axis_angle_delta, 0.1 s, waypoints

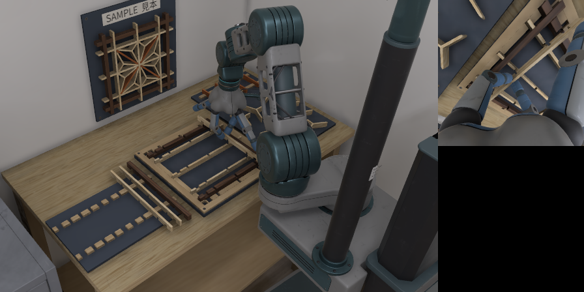R 465 51 861, -2 4 -100, -11 99 4, 1, tips 0 -9 157, 129 0 133, 0 11 158, -129 0 133. Base. Camera -408 785 1759, 59 -49 -64, -60 -80 5

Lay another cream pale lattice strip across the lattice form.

position: 0.0 0.0 -0.3; rotation: -0.82 -0.56 -0.11 0.4; gripper: 0.0; thumb: 0.0 0.6 -0.2; index: 0.0 0.0 0.1; middle: 0.0 -0.9 -0.4; ring: 0.0 0.0 0.1
base: 0.0 0.0 0.0
